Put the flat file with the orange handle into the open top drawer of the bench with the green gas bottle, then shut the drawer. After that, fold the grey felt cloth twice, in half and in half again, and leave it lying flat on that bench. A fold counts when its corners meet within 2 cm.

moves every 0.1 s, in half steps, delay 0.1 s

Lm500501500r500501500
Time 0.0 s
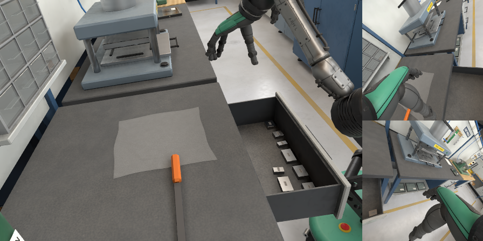C534 R585583507501600500424501565096t515488623i521606624m504606625r487607622l472604602e659549555 L526577432499600500576501435096t515512623i521394624m504394625r487393622l472396602e580587367

L485512483500492500500t500499500i500501500r500504500l500503502
L459530457500480500500t500487503i500506502m500504500r500506500l500504502
L440544438500470500500t500498501i500502501m500503500r500502500l500501501
L434546432500468500500t500496500i500506500m500505500r500505500l500503501
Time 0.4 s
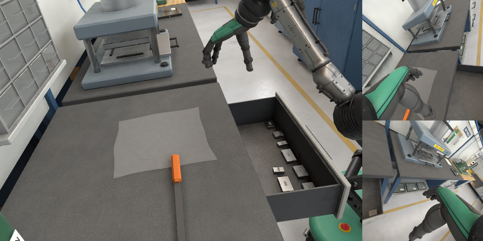C534 R585583507501600500424501565096t515488623i521606624m504606625r487607622l472604602e659549555 L519582425500600501583501444092t515505625i521398625m504397625r488398622l472399604e582591367

L433546429500468500500t500497499i500504500m500505500r500505500l500506503
L434548432498468500500t500495500i500504500m500505500r500505500l500505503
L434546432498466502500t500495500i500504500m500505500r500505500l501505503
L434546432498466502500t500494500i500505500m500506500r500506500l501502501
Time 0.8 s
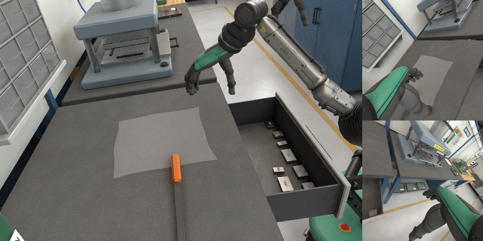C534 R585583507501600500424501565096t515488623i521606624m504606625r487607622l472604602e659549555 L507591413500600500592500462084t515502624i521403626m504402625r488403622l472404607e585593366

L434546432500468502500i500509500m500510500r500505500l500504501
L432548431500468500500t500494500i500504500m500505500r500505500l500503501
L432548431498468500500t500495500i500507500m500508500r500505500l500508502
L432546431498466502500t500494500i500504500r500505500l500508501
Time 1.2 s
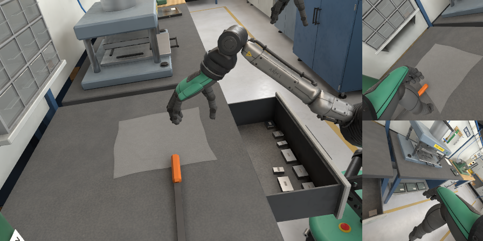C534 R585583507501600500424501565096t515488623i521606624m504606625r487607622l472604602e659549555 L492602397501600501599499487067t515494624i521412626m504412625r488411622l472410609e584594366

L434546432498466502500t500491500i500509500m500510500r500509500l500507501
L434544432500468502500t500495500i500504500m500505500r500505500l500504500e482478503
L449532449498476502500t500496500i500504500m500505500r500505500l500504500
L476514474t500496500i500504500r500504500
